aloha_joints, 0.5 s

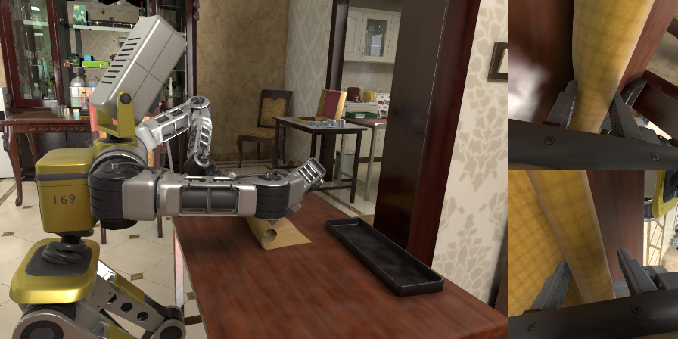R joints 88 13 -90 62 131 -105 -31, 406 -23 45, -68 21 -70, -72 0 69, 60. L joints 115 29 -122 140 36 -71 32, 406 61 43, 74 -20 -65, 66 0 75, 39. Torso joints 240. Base. Camera 103 -914 440, 30 92 -26, 95 -30 4
[2.004, 0.512, -2.133, 2.445, 0.630, -1.245, 0.562, 0.36, 1.530, 0.231, -1.577, 1.087, 2.284, -1.838, -0.540, 0.55, 0.240, 0.000, 0.000, 0.000]

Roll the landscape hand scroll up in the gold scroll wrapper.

[1.935, 0.607, -1.869, 2.051, 1.620, -1.130, -0.151, 0.32, 1.729, 0.458, -1.652, 1.749, 1.847, -1.363, -0.298, 0.55, 0.240, 0.000, 0.000, 0.000]
